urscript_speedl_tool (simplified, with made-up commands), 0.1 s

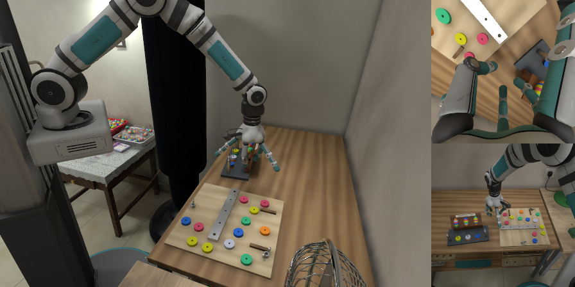R 126 471 772, 0 100 1, 44 -1 90, 44, tips 0 -30 147, 112 -36 130, 17 24 146, -18 24 146, -113 -36 129. Camera 612, 0 46 89, 100 -1 0

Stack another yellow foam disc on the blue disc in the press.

speedl(in_tool([-0.089, -0.213, 0.108, 0.01, 0.00, -1.25]), a=5)
rq_move(185)
set_thumb([0.000, 0.000, 0.000])
set_index([0.000, 0.000, 0.000])
set_middle([0.000, 0.000, 0.000])
set_ring([0.000, 0.000, 0.000])
set_little([0.000, 0.000, 0.000])
